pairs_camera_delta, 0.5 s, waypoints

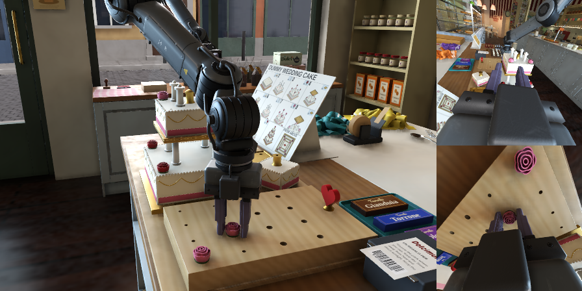R 27 150 674, 0 95 32, -98 -7 20, 32. L -29 -274 1161, 8 28 -96, -100 4 -7, 33. Base. Camera 1182, 0 -95 -32

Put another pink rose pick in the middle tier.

R: position x=+0 y=-13 z=-5 grip=-32 | L: position x=+0 y=+0 z=+0 | base forward=+0 left=+0 turn_left=+0.0
